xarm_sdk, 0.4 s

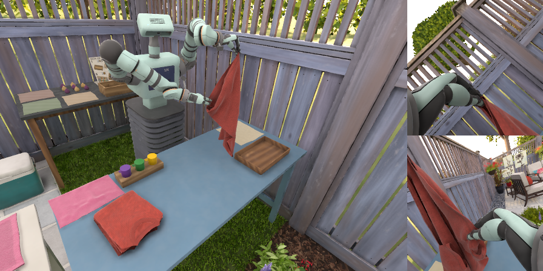R 491 25 381, -1 92 -40, 100 1 0, 0, tips 13 38 105, 18 46 106, 3 37 105. L 530 157 612, 11 64 -76, -13 -75 -65, 0, tips 13 -35 106, 18 -43 106, 4 -40 106. Base. Camera 1176 -657 775, -61 59 -53, 67 74 4
right.set_servo_cartesian([490.7, 25.0, 381.2, -179.7, -66.4, 90.1])
right.set_gripper_position(0)
right.move_thumb(13.5, 38.4, 105.0)
right.move_index(18.0, 45.6, 106.3)
right.move_middle(3.2, 37.4, 104.8)
left.set_servo_cartesian([530.2, 156.8, 611.8, -139.7, 0.0, -9.7])
left.set_gripper_position(0)
left.move_thumb(13.1, -35.0, 105.7)
left.move_index(18.3, -43.5, 105.9)
left.move_middle(4.0, -40.0, 105.9)
base.move(0.0, 0.0, 0.0)

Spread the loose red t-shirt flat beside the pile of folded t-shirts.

right.set_servo_cartesian([492.2, 16.7, 386.7, -185.1, -64.0, 95.5])
right.move_thumb(17.1, 68.1, 90.0)
right.move_index(15.9, 24.7, 96.0)
right.move_middle(4.4, 30.2, 99.8)
left.set_servo_cartesian([530.1, 155.8, 609.9, -140.3, 0.4, -13.6])
left.move_thumb(16.7, -68.8, 89.2)
left.move_index(15.5, -22.6, 95.6)
left.move_middle(4.1, -30.2, 99.8)
base.move(0.0, -0.1, 0.0)
